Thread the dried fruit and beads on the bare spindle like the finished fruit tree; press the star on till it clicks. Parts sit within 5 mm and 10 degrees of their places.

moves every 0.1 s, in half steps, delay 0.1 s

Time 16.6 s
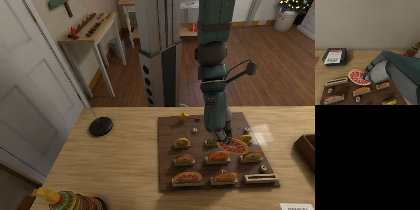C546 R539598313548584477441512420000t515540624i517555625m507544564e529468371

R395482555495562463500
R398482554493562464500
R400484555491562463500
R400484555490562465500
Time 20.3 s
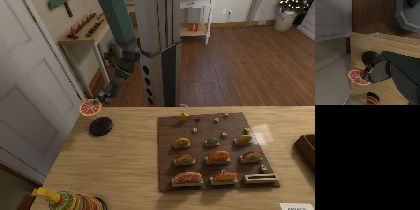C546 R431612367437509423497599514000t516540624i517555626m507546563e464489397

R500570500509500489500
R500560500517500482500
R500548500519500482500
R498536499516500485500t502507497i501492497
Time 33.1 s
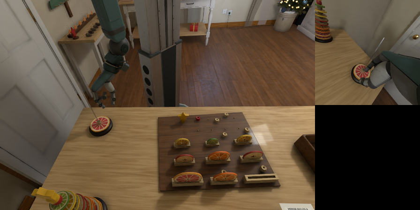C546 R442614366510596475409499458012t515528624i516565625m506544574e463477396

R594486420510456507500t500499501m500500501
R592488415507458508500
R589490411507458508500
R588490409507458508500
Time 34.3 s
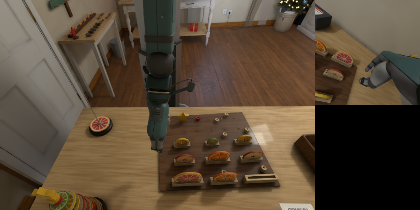C546 R498608313501600498478498402013t515527625i515566625m506544574e506473372

R577506432503472508500
R558514452502480505500
R538518471500488504500
R518514489499494502500
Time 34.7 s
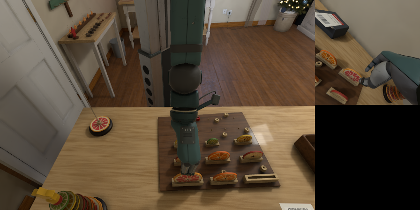C546 R513610298494600500499500400013t515527625i515566625m506544574e516481371

R506504496
hold
hold
R500520500
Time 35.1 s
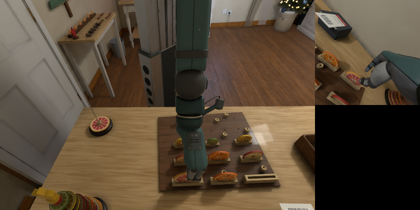C546 R515611297494600500502500400013t515527625i515566625m506544574e518484371

R498538499
R497542501
R497536501t500506500i500496501
R498522499
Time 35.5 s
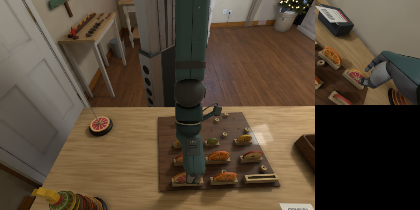C546 R515619297494600500502500400013t515527625i515566625m506544574e517491373

Rt500506500i501495500
Rt500505500i501493500
Rt500505500i501493500
Rt500505500i501494500
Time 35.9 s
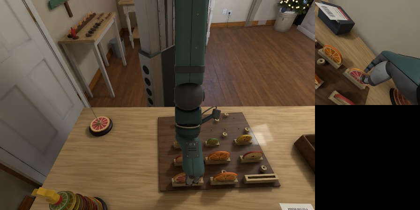C546 R515621297493600500502500400002t515535625i516560626m506544574e517494374

Rt500505500i501493500
Rt500505499i501494499
Rt500502499i500497499
Rt500506498i500494498m500500499
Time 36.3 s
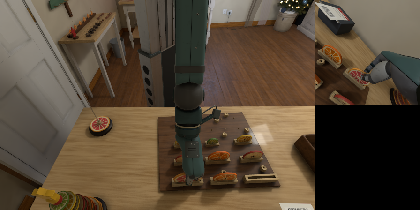C546 R515620296493600500502500400000t515538625i517555626m506544574e517494374

Rt501510496i501490496m500500497
Rt501511496i502489496
R499496502t501511496i502489496m500500497
R499478502m500500497
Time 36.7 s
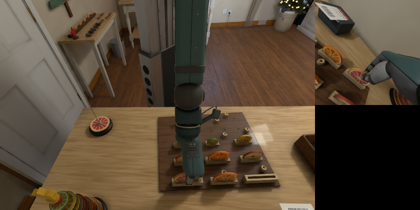C546 R515620297493600500501500400000t515539624i516554626m506544572e517494374

R500460500m500500497
R497452503499506497500m500500497
R489452510499512493500
R472456522497528483500m500500497
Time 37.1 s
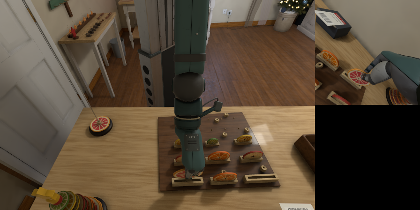C546 R514612297495600499499499400000t515539624i516554626m506544568e517486372

R455460535495544473500
R442464544493554468500m500500497
R438468549490560465500
R439472551488562464500m500501498
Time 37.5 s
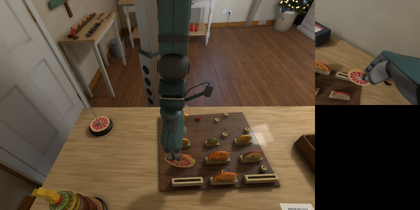C546 R505603305514599493465498407000t515539624i516554626m506544565e511473371

R438474553488560464500
R436478554486560463500
R436480552484562462500
R438480553484560464500
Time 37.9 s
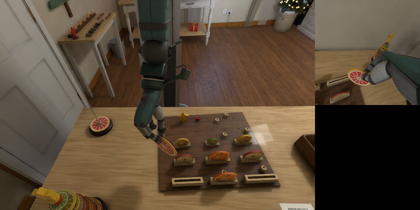C546 R493598315533590471427505432000t515539624i516554626m506545564e502466374

R440482554482560463500
R441484556482560463500
R441484556480560462500
R442484555477558463500
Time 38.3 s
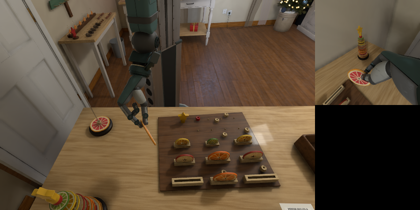C546 R480593326537574443408523469000t515539624i516554626m506545564e492463377

R443486553477558463500
R443486553475558464500
R444486554475558464500
R444488556473558463500
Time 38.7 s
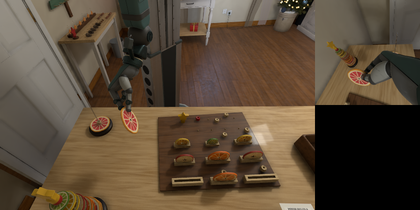C546 R467589337523552418411546504000t515539624i516554626m506545564e484462381

R444488554472556465500
R444488554470556464500
R445488552468556463500
R445490552468556465500
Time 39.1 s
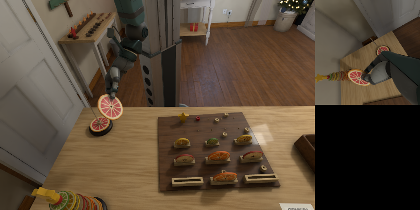C546 R455585347496529405434571525000t515539624i516554626m506545564e476463385

R446492550468554465500
R446494550465554466500
R446496550463554465500
R448500546464550468500
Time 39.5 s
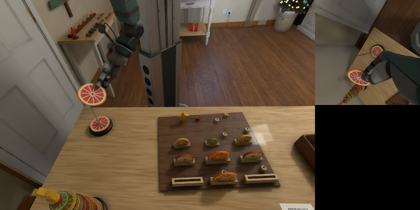C546 R442583358462510408467591524000t515539624i516554626m506545564e469464390

R453504540469544472500
R467512529476532480500
R478516519486520487500
R489512510494510495500
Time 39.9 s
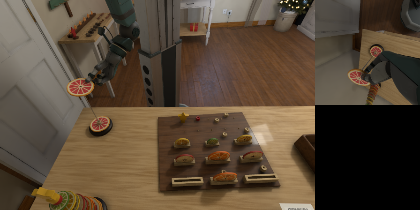C546 R432584366438501421489599510000t515539624i516554626m506545564e464467395

hold
hold
R500500500
R500502500501500498500
R500506500505500494500
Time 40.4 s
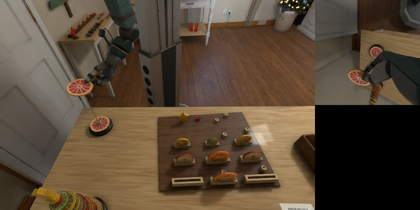C546 R431585367436501423491599509000t515539624i516554626m506545564e463468395

R498510499511500490500
R498514499
R500516500
R502522501
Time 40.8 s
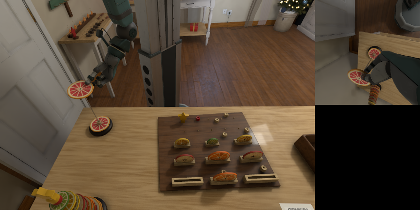C546 R431587367437508423496599514000t515539624i516554626m506545564e463467396

R500530500
R500550500
R502570501
R502582501
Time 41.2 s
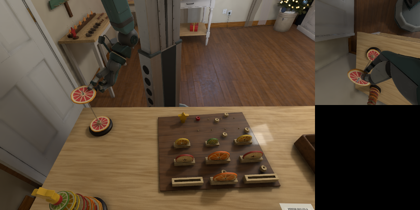C546 R431595367437508423496599514000t515539624i516554626m506545564e463474395

R500584500501500498500
R500580500
R502576501503500497500
R502568501511500490500
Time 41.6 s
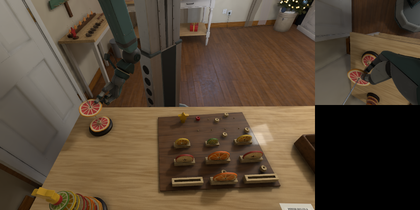C546 R431613367436508423496599514000t515539624i516554626m506545564e465492397

R500558500517500482500
R498546499517500482500t502510497i502489496m500500499
R498536499516500485500t502508498i501491497
R500520500510500492500t500503499i500497499
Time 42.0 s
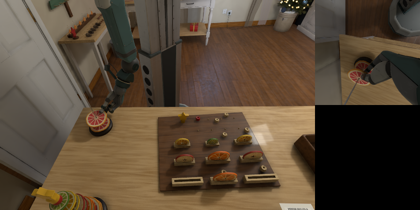C546 R431627367438522425506597523000t515539624i517554626m506545564e466499398

R500506500504500495500t500499500i500501500m500500501
Rt500497500i500503500m500500501
Rt500495500i500505500
Rt500494500i499507500m500499505
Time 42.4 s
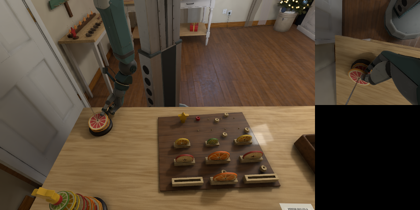C546 R431629367439528426510596528000t515537624i516555626m506545564e466499399

Rt500497500i499505500m500500504
Rm500499506
Rm500501504
Rm500500502
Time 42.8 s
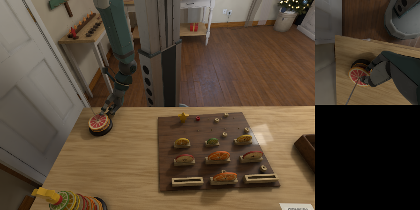C546 R431629367439528426510596528005t515533624i516561626m506544568e466499399

R501500503i500499500m500500502
R513500515m500500502
R526500530
R540498538501496503500m500500502
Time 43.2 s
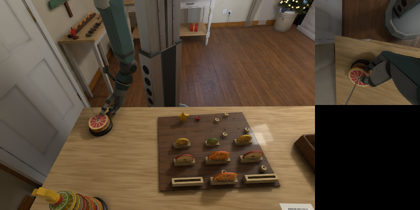C546 R432629368439528426510596528005t515533624i516561626m506544572e466499399

R553494542504488506500t500496500i500504500
R574488536510472516500t500492500i500509500
R594482526516454523500t500492500m500499501
R605478515520442529500
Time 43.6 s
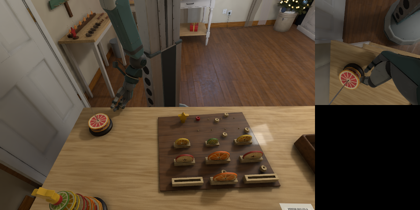C546 R444628376446528421501595532010t515530624i516564626m506544574e467499398

R605474506518436533500
R603474501517434534500
R599476495517434534500
R596476492517432534500
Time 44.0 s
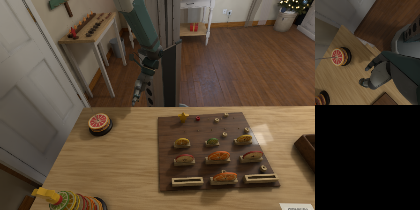C546 R468623378479532408464585538017t515524624i516569626m506543575e474500392

R595476489515432535500
R594478486512432536500
R593482485510434535500
R592486483510434535500
